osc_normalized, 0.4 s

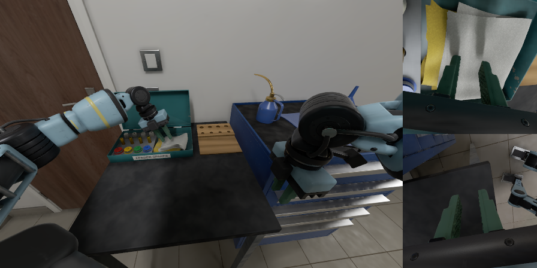R 455 -90 105, 0 0 -100, -90 -44 0, 24. L 615 348 49, 15 -32 -94, 41 -84 35, 26. Base. Head 20 36. Camera 213 30 417, 76 28 -58, 34 -94 0

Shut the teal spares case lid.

[0.000, 0.000, 0.000, 0.000, 0.000, 0.000, 0.56, -0.055, 0.103, 0.034, 0.000, 0.000, 0.000, 0.52, 0.000, 0.000, 0.000, 0.000, 0.000]
